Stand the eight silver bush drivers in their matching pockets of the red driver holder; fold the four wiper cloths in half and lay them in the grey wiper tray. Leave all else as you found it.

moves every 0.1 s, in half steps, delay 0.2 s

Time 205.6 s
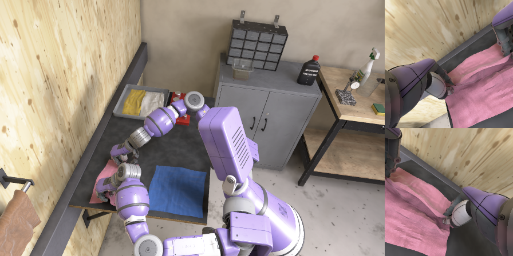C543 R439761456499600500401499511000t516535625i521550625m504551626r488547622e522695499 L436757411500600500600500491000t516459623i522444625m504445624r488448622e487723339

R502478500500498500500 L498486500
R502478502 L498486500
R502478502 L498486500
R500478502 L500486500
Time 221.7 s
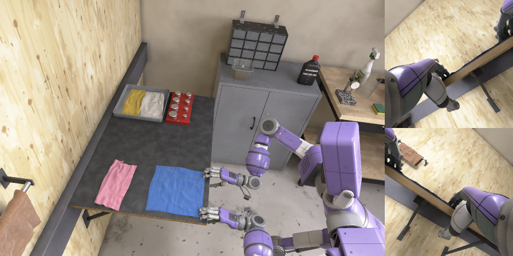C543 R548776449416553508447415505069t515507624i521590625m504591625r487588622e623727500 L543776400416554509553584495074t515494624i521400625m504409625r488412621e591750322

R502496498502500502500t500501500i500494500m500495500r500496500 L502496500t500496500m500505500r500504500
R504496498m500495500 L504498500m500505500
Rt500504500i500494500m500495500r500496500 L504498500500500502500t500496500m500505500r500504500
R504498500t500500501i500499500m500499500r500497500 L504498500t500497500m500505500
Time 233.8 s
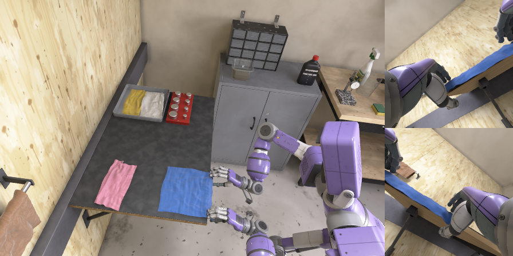C543 R553771448406532510468405503055t515511624i521587626m504574625r487586622e623733499 L548772399406532510532595497052t515488624i521421625m504421625r488418622e596759321

R498490502t500504500i500496500m500495500r500495500 L498488500t500496500i500504500m500504500r500505500
R500492500t500504500m500495500r500495500 L498492500t500496500i500504500m500504500r500505500
R500494500t500504500i500496500m500495500r500495500 Lt500496500i500504500m500504500r500505500
Rt500504500i500496500m500495500r500495500 L500498500t500496500i500504500m500504500r500505500
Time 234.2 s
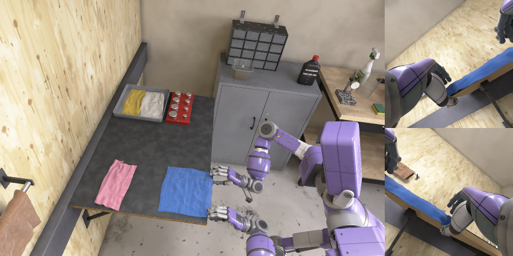C543 R553769448405531510469405503046t515515624i521583626m504568625r487580622e623732500 L548769399406532510532595497042t515484624i521427625m504427625r488424622e596758321

Rt500504500i501496500m500495500r500495500 Lt500496500i500504500m500504500r500505500
Rt500504500i501495500m500495500r500494500 Lt500495500i500504500m500504500r500505500
Rt500504500i500495500m500495500r500494500 Lt500495500i500504500m500504500r500505500
Rt500504500i500494500m500494500r500494500 Lt500495500i500504500m500504500r500505500
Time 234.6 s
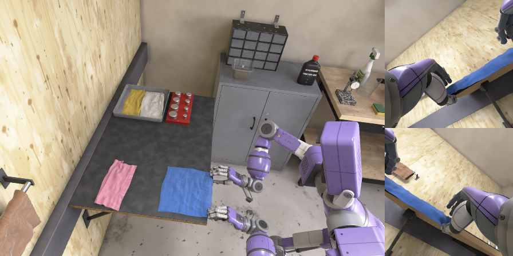C543 R553768448405531510469405503036t515520624i521578626m504562626r487574622e623732500 L548769399406532510532595497032t515479624i521432625m504432625r488430622e596758320

Rt500505500i500494500m500494500r500494500 Lt500495500i500504500m500504500r500505500
Rt500505500i500494500m500494500r500494500 Lt500495500i500504500m500504500r500505500
Rt500505500i500494500m500494500r500494500 Lt500495500i500504500m500504500r500505500
Rt500505500i500493500m500495500r500494500 Lt500495500i500504500m500504500r500505500
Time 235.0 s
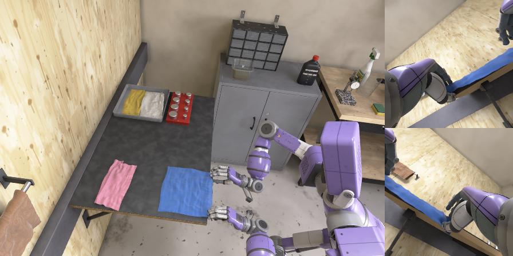C543 R553768448405531510469405503023t515525625i521571626m504555626r487566622e623732500 L548769399406532510532595497022t515473624i521437625m504437625r488436622e596758320

Rt500505500i500493500m500494500r500494500 Lt500495500i500504500m500504500r500505500
Rt500505500i500493500r500494500 Lt500495500i500504500m500504500r500505500
Rt500505500i500493500r500494500 Lt500495500i500504500m500505500r500505500
Rt500505500i500493500r500494500 Lt500495500i500505500m500505500r500505500
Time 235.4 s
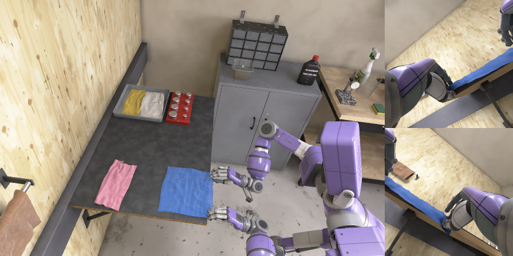C543 R553768448405531510469405503010t515530625i521563626m504548626r487559622e623732500 L548769399406532510532595497011t515467625i521441625m504441625r488442622e596758320

Rt500506500i500493500r500494499 Lt499495500i500505500m500505500r500505500
Rt500506500i500493500r500494499 Lt499495500i500505500m500505500r500505500
Rt500506499i500493499m500499499r500494500 Lt500495500i500505500m500505500r500505500
Rt500506500i500492499r500495500 Lt500494500i500506499m500506500r500505500
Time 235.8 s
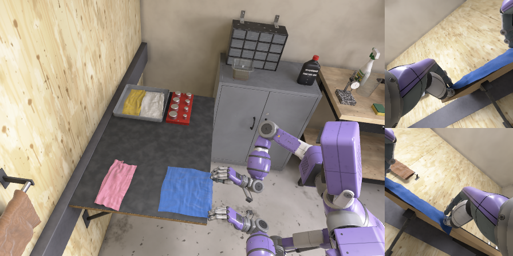C543 R553768448405531510469405503000t515537625i521555626m504547626r487552621e623732500 L548769399406532510532595497001t515462625i521446626m504447626r488448622e596758320

Rt500505500 Lt500492499i500507498m500506499
Rt500505500 Li500505499m500502499
R498500500t500507499m500499500 Lt501489496i500508497m500504497
Ri499497499 Lt501484494i499511496m500506496
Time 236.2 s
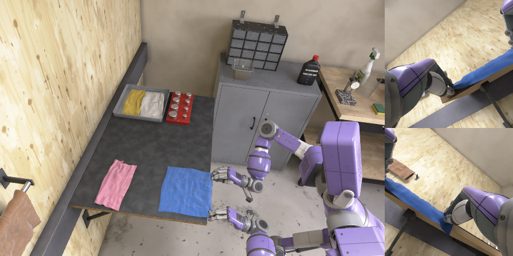C543 R553768448405531510469405503000t515539626i522549625m504547625r487547621e623732500 L548768400406532511532595497000t515462626i521447626m504448627r488453622e596758320

Rt501511496i499494497m500497498 Lt502480492i499512495m501508496
Rt501516494i499490496m500495497
Rt502517493i499489495
R502500500t501508497i499496499m500502500r499507501 L500502502500500500500
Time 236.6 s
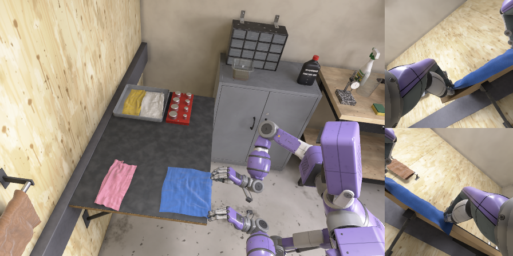C543 R553768448405531510469405503000t515542625i522550625m504547625r487547621e623732500 L548768399406532510532595497000t515462626i522450625m504448626r488453622e596758320

Rt500487500i499514502m499519502r499518502
R504500500t501473501i501531502m499533502r498533502 Lm500507497
R506502500t501470500i501530500m500532501r501529500
R508502500t500477499i499522497m501518498r502518498
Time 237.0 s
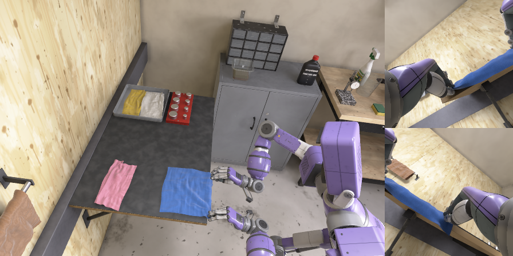C543 R553768448405531509469405503014t515533625i522561628m503563627r486564624e623732500 L548768399406531510531595497000t515462626i522450625m505448626r488453622e595758321

R506502502m502508498r502508498
R504502502
R502504500t500498500i500502500
R498506500i500501500m500501500
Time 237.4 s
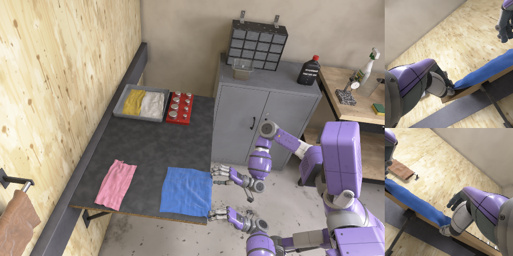C543 R555768448405531510469405503057t515511624i521582625m504583625r488583622e624732500 L548768399406531510531595497000t515462626i522450625m504448626r488453622e595758321

R496510502
R496510502
R496510502
R496508502
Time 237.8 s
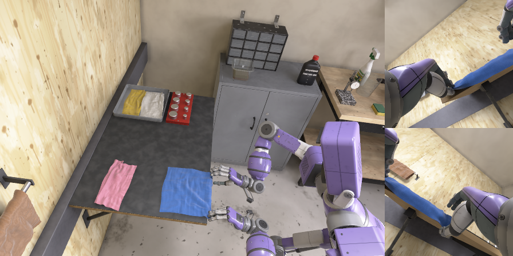C543 R554770449405531510469405503059t515510624i521583625m504583625r488583622e624733500 L548768399406531510531595497000t515462626i522450625m504448626r488453622e595758321

R494506502
R494506502
R494506502
R496506500
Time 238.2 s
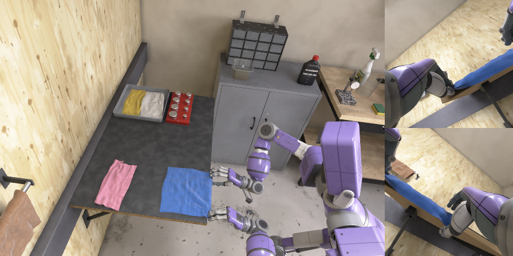C543 R553771449405531509469405503059t515510624i521583625m504583625r488583622e623733499 L548768399406531510531595497000t515462626i522450625m504448626r488453622e595758321

R496504500
R498504502
R498504502
hold
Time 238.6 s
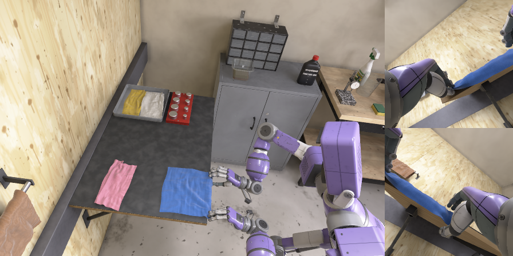C543 R552772449405531510469405503059t515510624i521583625m504583625r488583622e623734499 L548768399406531510531595497000t515462626i522450625m504448626r488453622e595758321

hold
hold
R494500500
R488498501
R482498503
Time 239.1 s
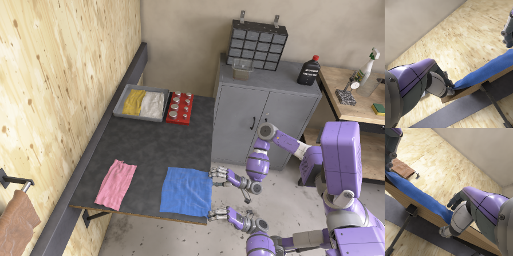C543 R552773449405531510469405503059t515510624i521583625m504583625r488583622e622734499 L548768400406531510531595497000t515462626i522450625m504448626r488453622e595758321

R480500503500502500500
R482500501
R486500501
R492500502
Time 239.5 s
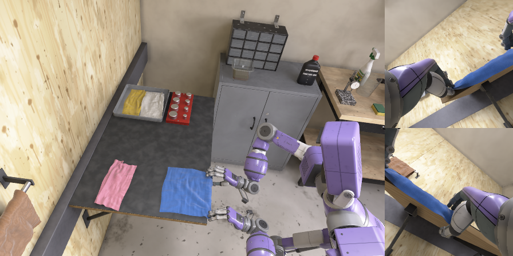C543 R548773449405531510469405503059t515510624i521583625m504583625r488583622e621734498 L548768399406531510531595497000t515462626i522450625m504449626r488453622e595758321

hold
hold
R500496500
R500490500500498500500
R500488500
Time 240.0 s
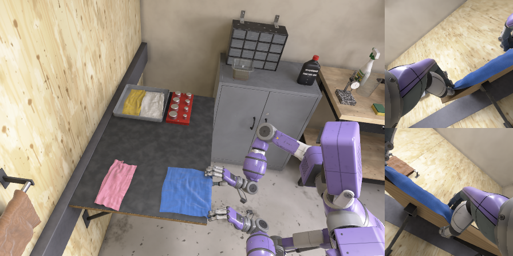C543 R547772450405531510469405503059t515510624i521583625m504583625r488583622e621734498 L548768399406531510531595497000t515462626i522450625m504448626r488453622e595758321

R500488502
R500488500
R500488500
R502490500
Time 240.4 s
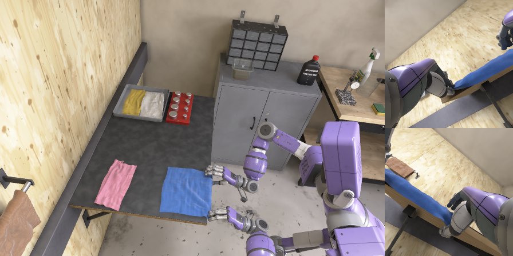C543 R547770450405531510469405503059t515510624i521583625m504583625r488583622e622732499 L548768399406531510531595497000t515462626i522450625m504449626r488453622e595758321

R506492500
R508494498
R510496499
R510494501
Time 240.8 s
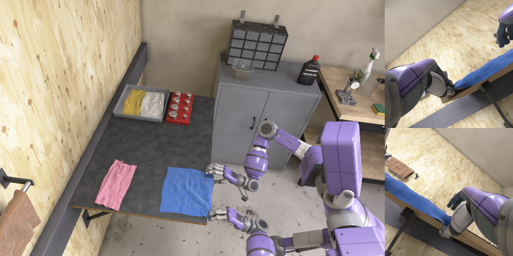C543 R548768449405531510469405503059t515510624i521583625m504583625r488583622e623731499 L548768399406531510531595497000t515462626i522450625m504449626r488453622e595758321

R510492501
R506492500
R502492500e498488500
R502490500e498486500
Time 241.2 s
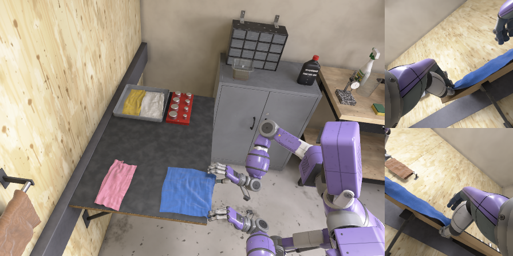C543 R550766449405531510469405503059t515510624i521583625m504583625r488583622e624730500 L548768399406531510531595497000t515462626i522450625m504448626r488453622e595758321

R502488498e502492502
R502490498
R502490500
R504490500
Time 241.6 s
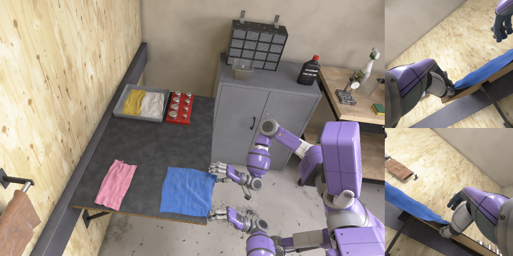C543 R551764449405531510469405503059t515510624i521583625m504583625r488583622e624729501 L548768400406531510531595497000t515462626i522450625m504448627r488453622e595758321

R504490500
R502494500
hold
R500500500
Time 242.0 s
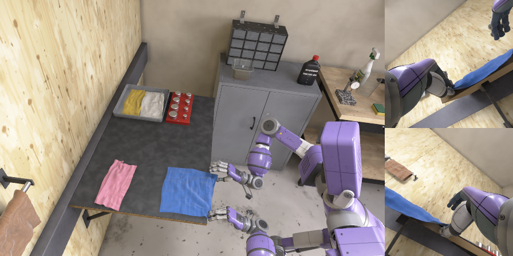C543 R552762449405531510469405503059t515510624i521583625m504583625r488583622e625728501 L548768399406531510531595497000t515462626i522450625m504449626r488453622e595758321

hold
Rt500504500i500497500m500497500r500497500
R500502500t500506500i500495500m500495500r500495500
R502506500i500495500m500495500
R502508500t500505500i500495500m500495500r500495500
R502506500t500504500i500495500m500495500r500495500
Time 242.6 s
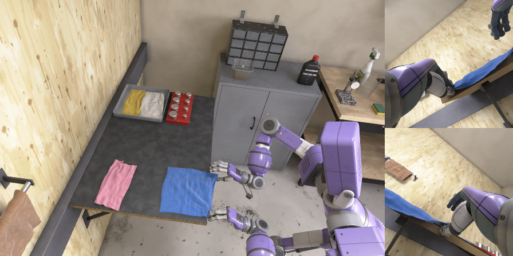C543 R552762449405531510469405503050t515515624i521579625m504579625r488579622e625728501 L548768399406531510531595497000t515462626i522450625m504449626r488453622e595758321

R502506500t500504500i500495500m500495500r500495500
R502506500t500503500i500495500m500495500r500495500
R502506500t500504500i500495500m500495500r500495500
R502506500i500495500m500495500r500495500
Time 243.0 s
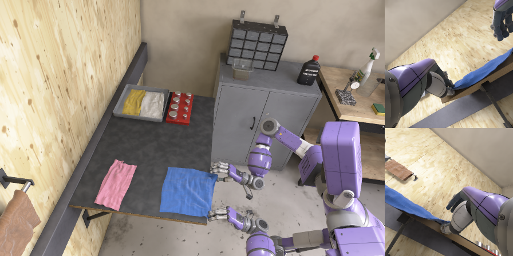C543 R552764449405531510469405503040t515519624i521573625m504573625r488574622e625729501 L548768399406531510531595497000t515462626i522450625m504449626r488453622e595758321

R502506500t500504500i500495500m500495500r500495500
R502506500t500504500i500495500m500495500r500495500
R502506500t500504500i500495500m500495500r500495500
R502506500t500504500i500495500m500495500r500495500
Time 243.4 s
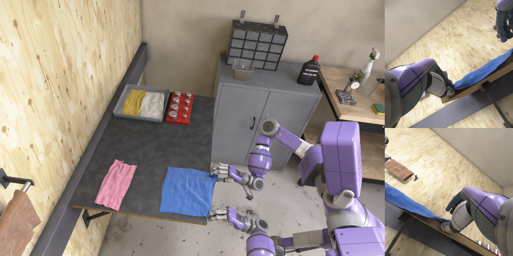C543 R553765449405531510469405503029t515523624i521567625m504567625r488567622e624729501 L548768399406531510531595497000t515462626i522450625m504449626r488453622e595758321

R502506500t500504500i500495500m500495500r500495500
R502506500t500504500i500495500m500495500r500495500
R502506500t499504500i500495500m500495500r500495500
R502506500t499505500i500495500m500494500r500495500
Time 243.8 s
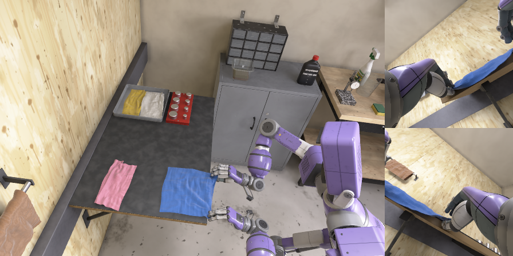C543 R553766449405531510469405503019t516527624i521561625m504561626r488561622e624730501 L548768399406531510531595497000t515462626i522450625m504449626r488453622e595758321

R502506500t500505500i500495500m500494500r500495500
R502506500t500505500i500494500m500494500r500495500
R502506500t500505500i500494500m500494500r500494500
R502506500t500505500i500494500m500494500r500494500
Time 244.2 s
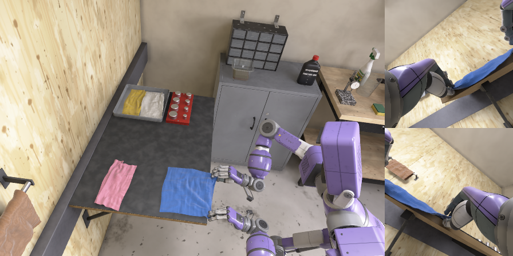C543 R554767449405531510469405503007t515533624i521555626m504554626r488555622e624731501 L548768399406531510531595497000t515462626i522450625m504449626r488453622e595758321

Rt500505500i500494499m500494500r500494500
R500502500t500505500i500495498r500495500
Rt500507500
Rt500505498i500497499m500497498
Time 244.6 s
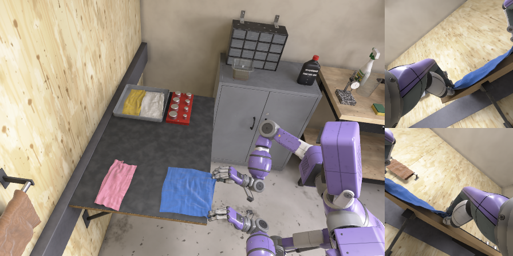C543 R554768449405531510469405503000t515535625i521550626m504549627r488548622e624731500 L548768399406531510531595497000t515462626i522450625m504449626r488453622e595758321

Rt501511497i499494498m500496498
Rt501516494i499490496m500494497
Rt501518494i499489496
Rm501495497
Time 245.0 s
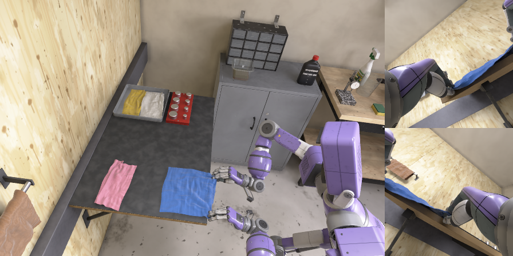C543 R554768449405531510469405503000t515538625i522549625m503547626r488547622e624731500 L548768399406531510531595497000t515462626i522450625m504449626r488453622e595758321

Rt501517494
hold
R498494500500500498500 L500496500
R498484500500500494500 L500486500498500496500
R498470500501500490500 L500470500498498492500
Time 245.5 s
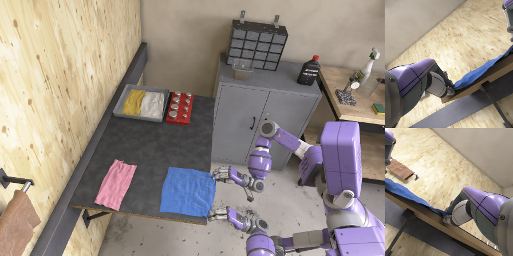C543 R554768449405531510469405503000t515538625i523549625m504547626r488547622e624731501 L548768400406532510531595497000t515462626i522450625m504449626r488453622e595758321

R498458500499500488500 L500458502499498488500e490476495
R494450500497500484500 L498448502499500484500e486466495
R490446501497500480500 L494444502499500480500e484458493
R486444503499500478500 L488444501497500478500
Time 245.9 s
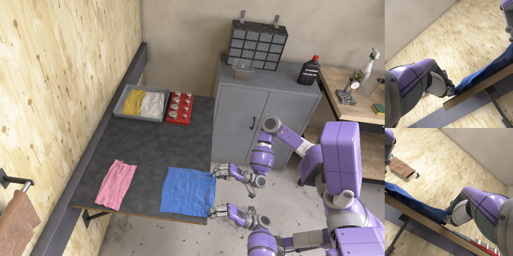C543 R553760449409540510461408504000t515538625i523549625m504547626r488547622e628724504 L548761400409540509539592496000t515462626i522450625m504450626r488453622e594753320

R482444503497500478500 L484444503497500478500
R480450503497500478500 L480448503497500480500
R476456505497500480500 L478454505497500480500
R478466505499500484500 L478466503499500484500
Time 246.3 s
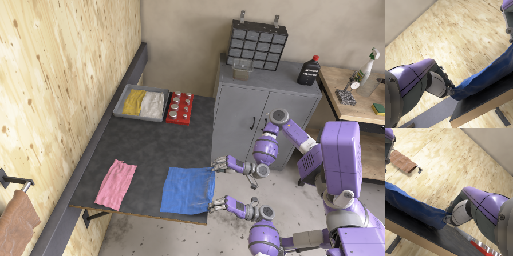C543 R550749450416554509446416505000t515538625i523549625m504548626r488547622e634714506 L545750400416554508553584494000t515462625i522450625m504450626r488453622e591745319

R482476503499500488500 L482474503499502488500t502480493e494474502
R490484501498500492500 L488486501498500492500e494478500
Le498492502
hold
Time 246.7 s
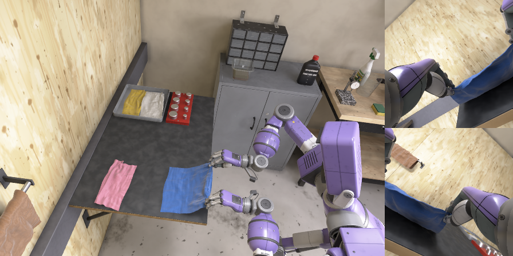C543 R547744450422562508439421506000t515538625i523549625m504548626r488547622e636709507 L541744401422562508561579493000t515462625i522450625m504450626r488453622e590740319

L500500500
hold
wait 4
R494492502500500498500 L496492502500500498500
R488480501500500494500 L490480501500500494500
